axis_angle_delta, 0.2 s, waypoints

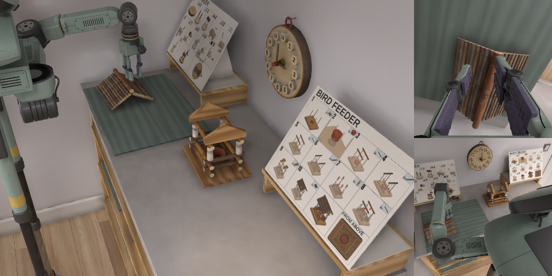R 606 280 142, 1 0 -100, -95 -32 0, 34. Base. Camera 233 -1357 982, 32 76 -57, 92 -38 1

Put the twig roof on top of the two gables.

position: -3.2 8.1 -2.6; rotation: 0.00 0.01 -1.00 13.1
base: 0.0 0.0 0.0
